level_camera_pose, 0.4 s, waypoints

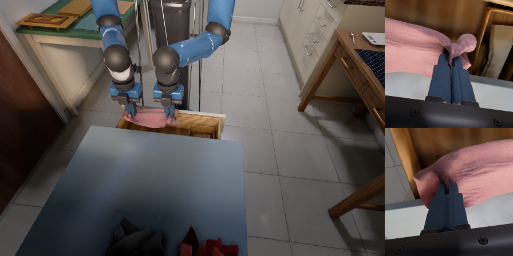R -209 555 545, 0 100 0, 99 0 -11, 3. L -68 554 539, 0 100 0, 99 0 -11, 6. Base. Camera 727, 2 76 65, 100 -3 0
R448639386500600500599500489003 L483638385500600500599500489006 B500500500

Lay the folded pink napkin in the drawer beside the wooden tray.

R451666391501600499599499489003 L486666389500600500599500489005
